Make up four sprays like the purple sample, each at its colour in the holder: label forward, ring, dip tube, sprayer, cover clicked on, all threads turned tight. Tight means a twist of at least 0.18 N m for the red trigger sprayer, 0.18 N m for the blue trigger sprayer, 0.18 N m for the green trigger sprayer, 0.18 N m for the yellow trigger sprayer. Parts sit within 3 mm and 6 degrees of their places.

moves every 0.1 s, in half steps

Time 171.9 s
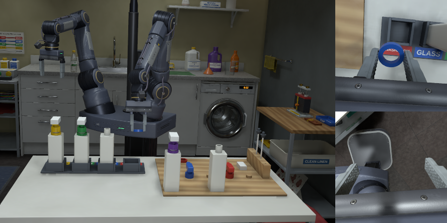C513 R364577737500600500409500541110e382508812 L472620664503597475401501488041e498505723

L392450468494500501500
L394454468496502501500
L406468471
L422484472
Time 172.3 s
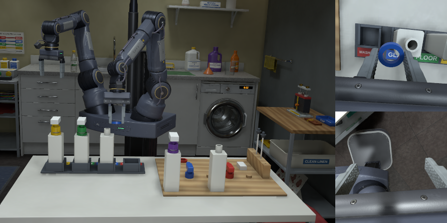C513 R364577737500600500409500541110e382508812 L453612658503596473401500489041e486505723

L444498476
L464506485
L483506492
hold
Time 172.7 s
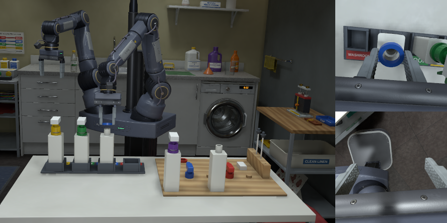C513 R364577737500600500409500541110e382508813 L443613654503596473401500489041e478508719

hold
hold
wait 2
L504500501
hold
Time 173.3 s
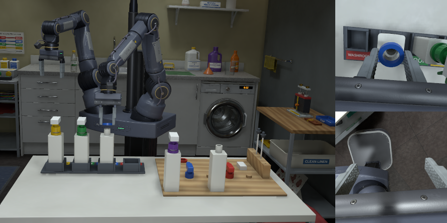C513 R364577737500600500409500541110e382508812 L444613654503596473401500489041e478508719

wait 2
L502500502
L500504502
L500508502
L502510502
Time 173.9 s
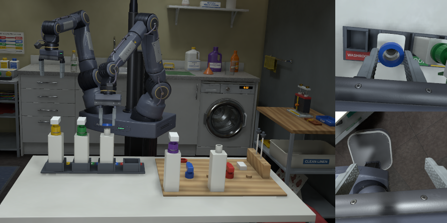C513 R364577737500600500409500541110e382508812 L444614654503596473401500489041e478508719

L502512502
L502510500
L503504496502498500500
L503500495506498501500
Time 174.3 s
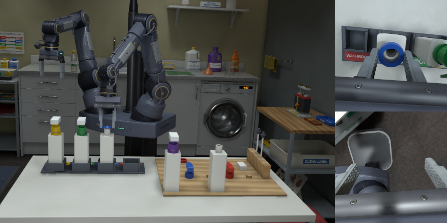C513 R364577737500600500409500541110e382508812 L444616653503596473401500489041e477509718

L503500495518500502500
L502504498530500504500
L502504500534500505500
L502506502530500504500
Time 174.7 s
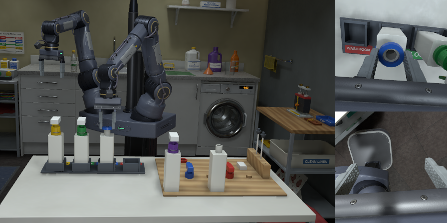C513 R364577737500600500409500541110e382508812 L444617652501599489401500488041e479512709

L501508504518502504500
L501508504506500501500
L502510502
L502512502
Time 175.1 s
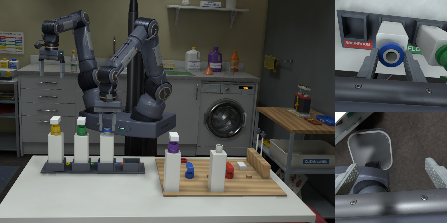C513 R364577737500600500409500541110e382508813 L444619653500600500401500489041e478514706

L502510502
L502510502
L502510500
L502510500
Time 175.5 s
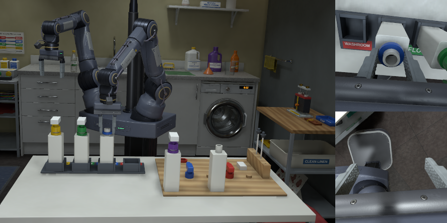C513 R364577737500600500409500541110e382508813 L444622653500600500401500488041e477514705

L500508500
hold
L502500502
hold
hold
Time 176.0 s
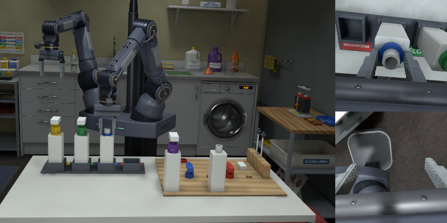C513 R364577737500600500409500541110e382508813 L444623653500600500401500488041e477515704

L502498502500500500514
hold
hold
hold
hold
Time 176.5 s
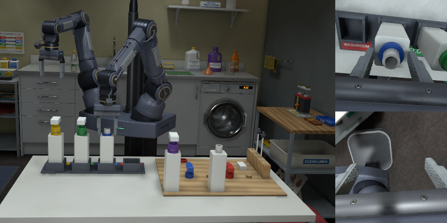C513 R364577737500600500409500541110e382508813 L444623653500600500401500488055e477515704

hold
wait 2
L502476500
L504454501500500500475
L512448502
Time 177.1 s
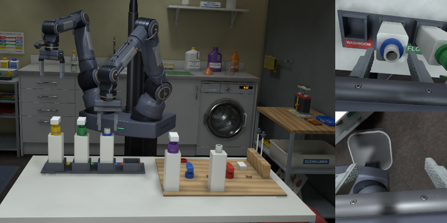C513 R364577737500600500409500541110e382508813 L444617653500600500401500488052e479513706

L525456505
L553466511
L582474517
L608482520
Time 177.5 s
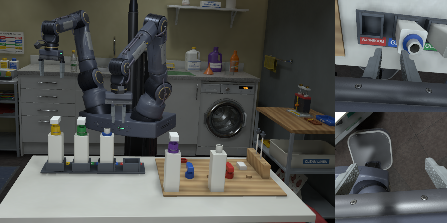C513 R364577737500600500409500541110e382508813 L458610655500600500401500488030e489509712

L622488523
L628492524
L628494524
L630498523
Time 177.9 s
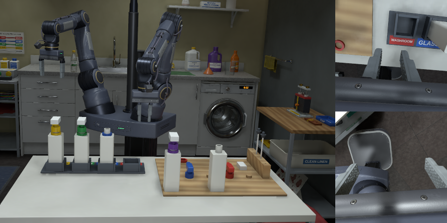C513 R364577737500600500409500541110e382508812 L482609659499600500401499488030e506506720

L630498523
L626500522500502498500
L626500522
L630502523
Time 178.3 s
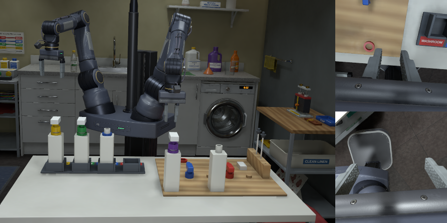C513 R364577737500600500409500541110e382508812 L513609665500600500401500489030e517506729

L628502522
L627502520
L629502520
L626502522
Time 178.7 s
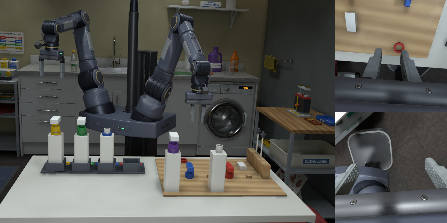C513 R364577737500600500409500541110e382508812 L538610669499600500401499489030e519507730

L624500521
L627500520
L629500520
L630502523
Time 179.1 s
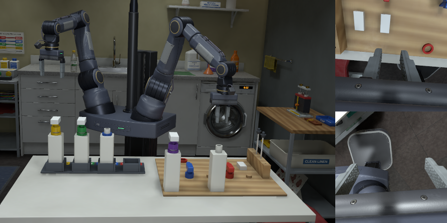C513 R364577737500600500409500541110e382508812 L569610674499600500401499489030e518510719

L626502522
L626500522
L622500521
L606500520
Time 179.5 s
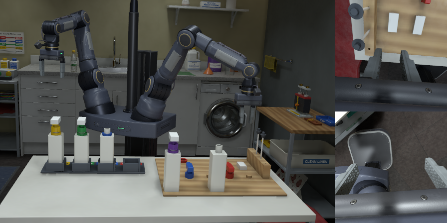C513 R364577737500600500409500541110e382508812 L593610677499600500401499489030e527520705

L588500518
L563500513
L543498509
L519498506
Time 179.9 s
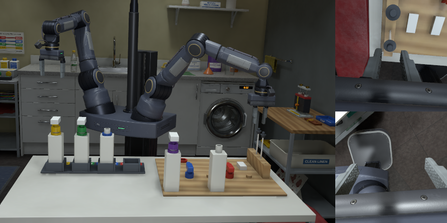C513 R364577737500600500409500541110e382508812 L609611680500600500401500489030e537529701

hold
hold
L498498502
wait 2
L498498502
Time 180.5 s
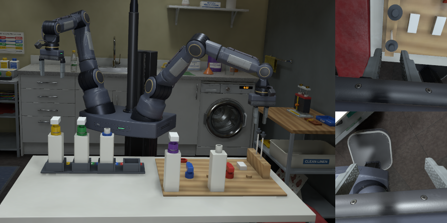C513 R364577737500600500409500541110e382508812 L609611680500600500401500489030e537529701

L495498503
hold
hold
hold
L500512500500502500500e500508490
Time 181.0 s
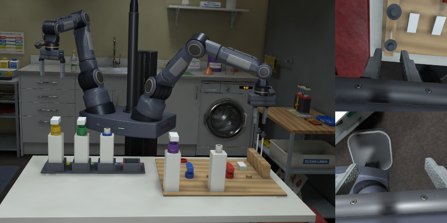C513 R364577737500600500409500541110e382508812 L609611680500600500401500489030e537529701

L500526498
L500530498
L500524502
L499516504
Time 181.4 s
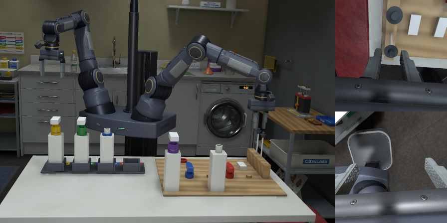C513 R364577737500600500409500541110e382508812 L609616679500600500400500490030e538531698

L498510502
L498504502
hold
hold
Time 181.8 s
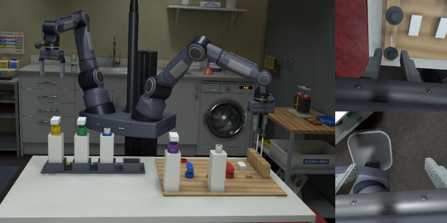C513 R364577737500600500409500541110e382508812 L609618680500600500400500490030e538532698

L500498502498500500470
hold
hold
hold
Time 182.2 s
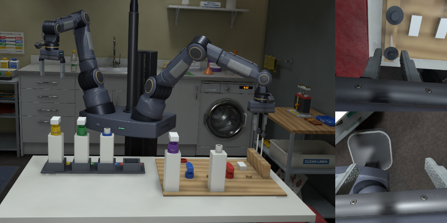C513 R364577737500600500409500541110e382508812 L609618680500600500400500490030e538532698

hold
hold
hold
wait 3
L498474502
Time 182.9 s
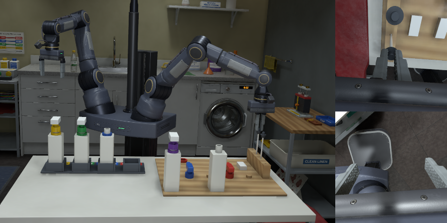C513 R364577737500600500409500541110e382508812 L609618680500600499400500490010e538532698

L498450502
L499434504
L499432504
L494444501
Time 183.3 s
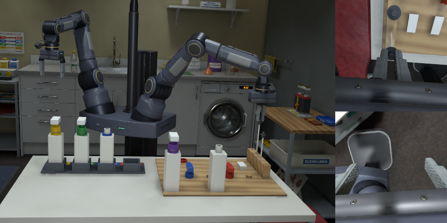C513 R364577737500600500409500541110e382508812 L609606680500600499400500490010e536528701

L486458499
L464470497
L442476494
L415476489
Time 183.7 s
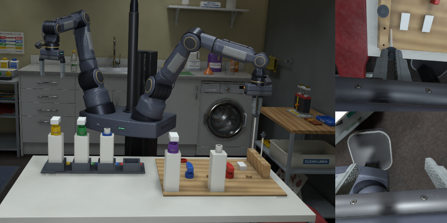C513 R364577737500600500409500541110e382508812 L604600679500600499400500490010e530521705

L397474487
L383472484
L379472483
L377474483
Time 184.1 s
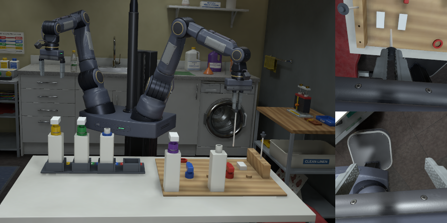C513 R364577737500600500409500541110e382508812 L581594675501600499400500490010e520509722

L377476483
L379476483
L379474481
L377474481
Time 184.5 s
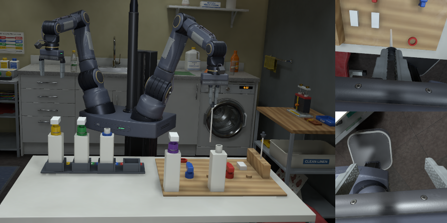C513 R364577737500600500409500541110e382508812 L554589671501600499400501490010e523507740

L377474481
L377474481
L377476481
L375476483
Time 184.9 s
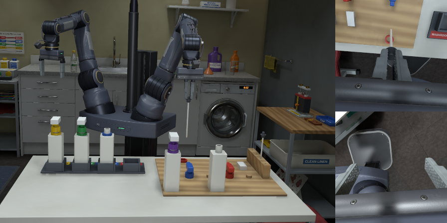C513 R364577737500600500409500541110e382508812 L524583666501600499400501490010e525507743

L375476483
L377476481500500500500
L377476481
L377478481
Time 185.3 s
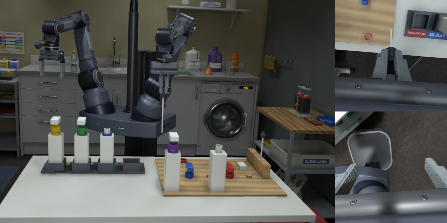C513 R364577737500600500409500541110e382508812 L497578662501600499400501490010e521507735

L379478483
L379476483
L379476483
L379478481e435500450
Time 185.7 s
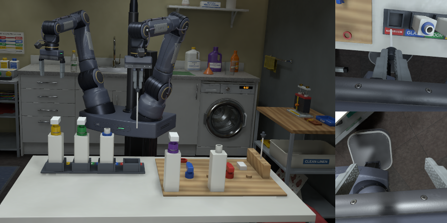C513 R364577737500600500409500541110e382508812 L471573657501600500400501490010e512506724

L383478482e428504455
L399484485
L420492490
L448498493
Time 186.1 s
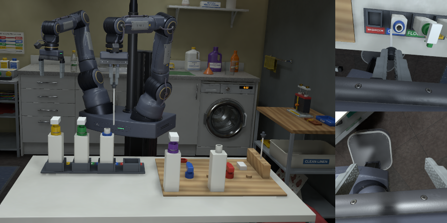C513 R364577737500600500409500541110e382508812 L448570654501600500400501490010e497508715

L468500496
L486500499
L496500501
hold
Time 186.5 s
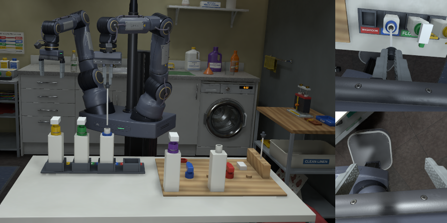C513 R364577737500600500409500541110e382508813 L443570653501600499400501490010e494508713

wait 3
L504498503
L506498501
hold
hold
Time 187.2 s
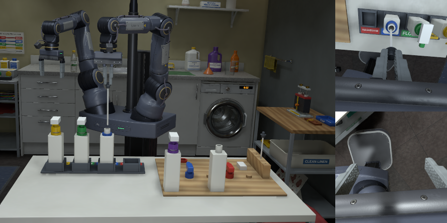C513 R364577737500600500409500541110e382508813 L444570653501600499400501490010e494508713

L502500502
hold
L502504502
L502512502500500502500
L502522502
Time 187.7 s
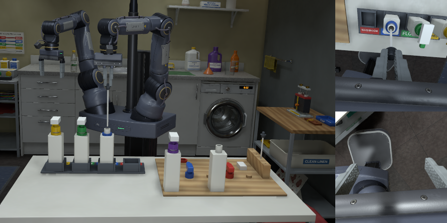C513 R364577737500600500409500541110e382508813 L444572653500600499400500490010e495508713

L502528502
L500538500
L502550500
L502560502
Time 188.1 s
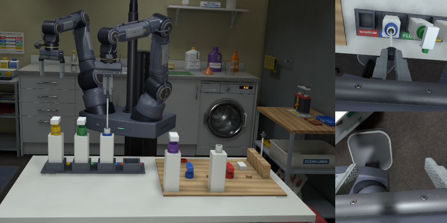C513 R364577737500600500409500541110e382508813 L444580653500600499400500490010e494509712

L502570502
L502576502
L502582502
L500578500
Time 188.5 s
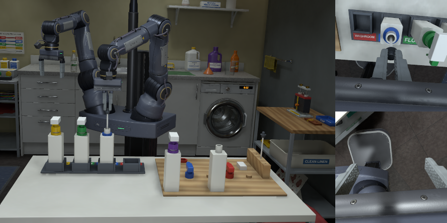C513 R364577737500600500409500541110e382508813 L444599653500600500400500490010e492510709

L500574500
L502562502
L502546502
L502530502
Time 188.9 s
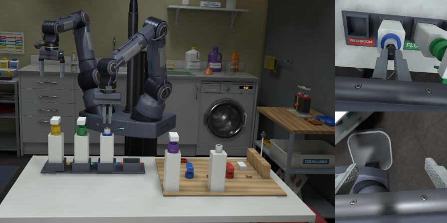C513 R364577737500600500409500541110e382508813 L444612653500600499400500490010e489513704

L502524502
L502518500
L502512500
L502506502
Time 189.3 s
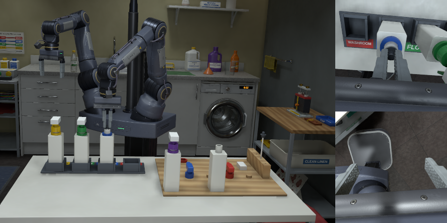C513 R364577737500600500409500541110e382508813 L444616653500600499400500490010e487514703

hold
hold
hold
L500498502498500500518
hold
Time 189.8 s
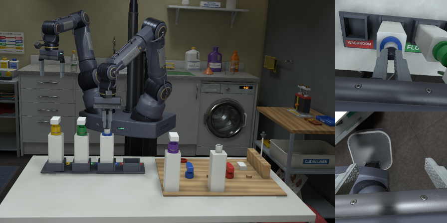C513 R364577737500600500409500541110e382508813 L443616653500600499400500490010e487514703

hold
hold
hold
hold
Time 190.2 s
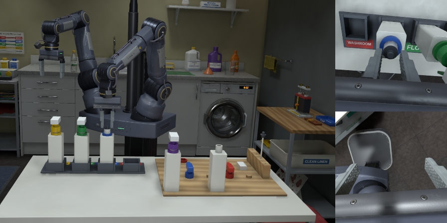C513 R364577737500600500409500541110e382508813 L444616653500600499400500490028e487514703

L502500500
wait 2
L502498502
hold
L504486503500500500516
L506466501
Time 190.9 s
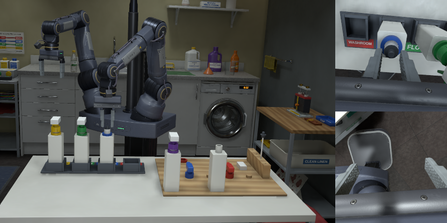C513 R364577737500600500409500541110e382508813 L444614653500600499400500490028e488514703

L523460499
L554472495
L588492487
L612512482
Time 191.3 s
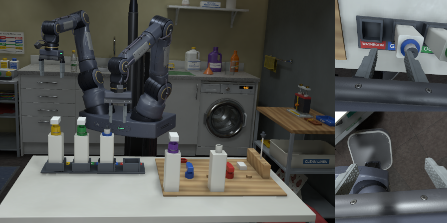C513 R364577737500600500409500541110e382508813 L458610651500600498400500490044e495511707

L622530482502500500500
L620544484
L620554484
L618560483
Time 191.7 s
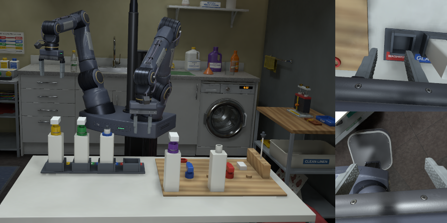C513 R364577737500600500409500541110e382508812 L481618647500600500400500490044e504512706

L620562484
L618558483
L616556483
L616556483
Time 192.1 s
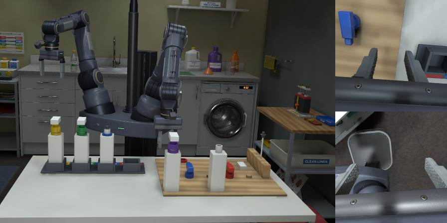C513 R364577737500600500409500541110e382508813 L506632643500600500400500490044e511518699

L610554484
L595546487
L573536491
L550524494
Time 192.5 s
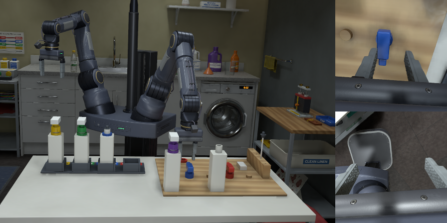C513 R364577737500600500409500541110e382508813 L529643640500600500400500490044e518526692

L529512498
L512504500
hold
L500498502
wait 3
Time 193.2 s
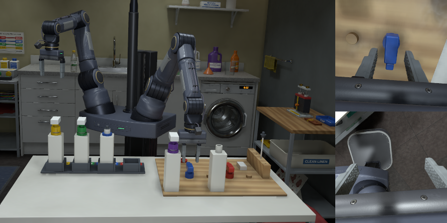C513 R364577737500600500409500541110e382508812 L531645639500600499400500490044e520527691

L497498504
hold
L498498502
hold
hold
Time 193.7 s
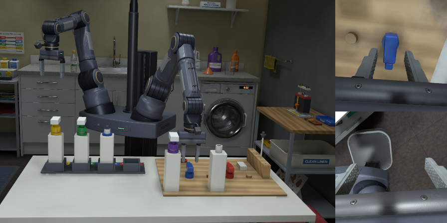C513 R364577737500600500409500541110e382508812 L531644639500600499400500490044e520527691

L502520502502500500500
L502540502
L502546500
L500536500500500500460
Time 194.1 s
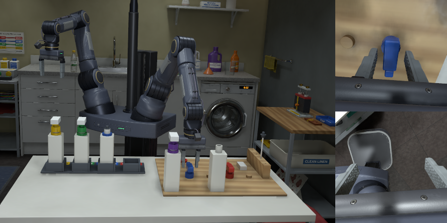C513 R364577737500600500409500541110e382508812 L531651639500600501400500490044e520532687

L500524502500500500460
L500512502498500500460
L500504502
hold
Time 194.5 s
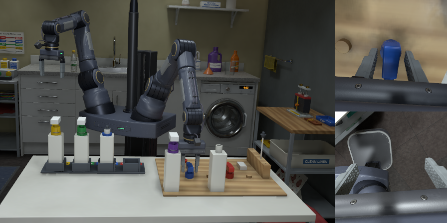C513 R364577737500600500409500541110e382508813 L531655639500600500400500490044e520534685

hold
hold
L500498502500500500471
hold
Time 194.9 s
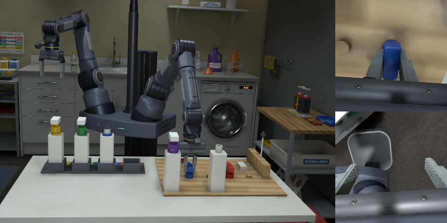C513 R364577737500600500409500541110e382508813 L531655639500600500400500490023e520534685

hold
L502480502
L497460504
L485452505
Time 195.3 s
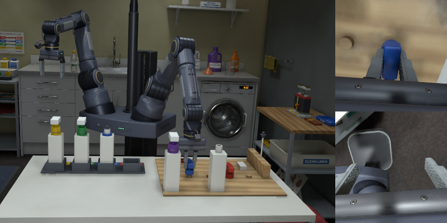C513 R364577737500600500409500541110e382508812 L531650639500600500400500490023e520531687

L468456508
L444454513
L423446515500498500500
L407440518500496500500
